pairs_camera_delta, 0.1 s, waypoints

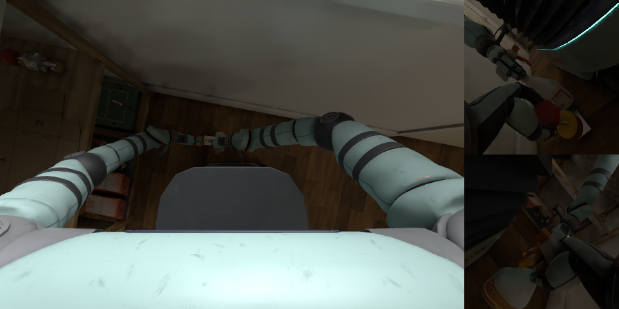R -61 -47 790, -10 -3 99, -99 -5 -10, 16, tips 11 25 103, 16 51 104, 2 57 105. L -183 -65 841, 14 -7 99, -99 -4 14, 44, tips 11 -11 104, 18 -68 105, 4 -68 105. Base. Head 0 62. Camera 1035, 0 1 -100

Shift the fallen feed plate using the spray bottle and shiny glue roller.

R: position x=+0 y=+20 z=+0 rotation rx=+0.2 ry=+0.8 rz=-0.2 grip=-15 thumb thumb_x=+2 thumb_y=+29 thumb_z=-13 index index_x=+1 index_y=-16 index_z=-7 middle middle_x=+1 middle_y=-12 middle_z=-5 | L: position x=+0 y=+20 z=+0 rotation rx=+0.1 ry=-0.4 rz=+0.0 grip=-15 thumb thumb_x=+4 thumb_y=-38 thumb_z=-12 index index_x=-1 index_y=+23 index_z=-5 middle middle_x=+0 middle_y=+15 middle_z=-4 | base forward=+19 left=+0 turn_left=+0.0 | head pan=-0.3 tilt=-0.5
